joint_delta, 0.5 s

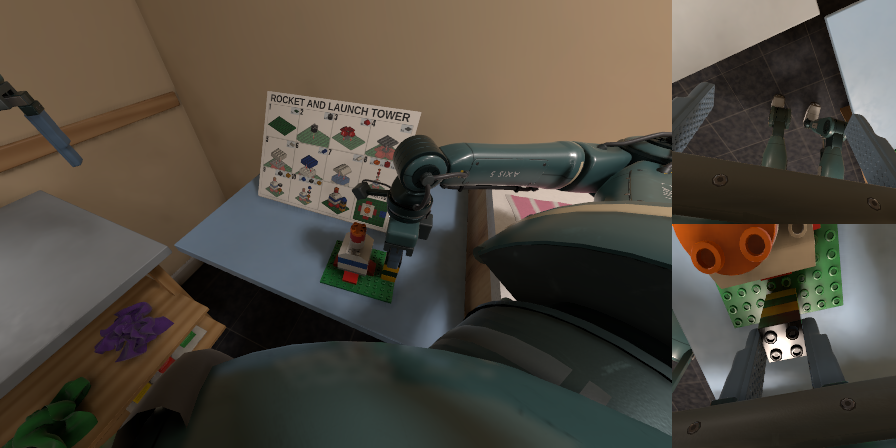R joints 71 80 -73 142 -92 93 19, 277 -281 881, -2 -1 -100, 67 -75 -1, 30. L joints 113 28 -94 61 -76 106 -145, 559 208 1086, 0 1 -100, 0 -100 -1, 110. Torso joints 325. Base. Head -30 46. Camera 99 -40 1254, 60 -35 -72, -50 -87 0

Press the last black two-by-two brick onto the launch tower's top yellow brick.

R505500506498513506498512 B500500500
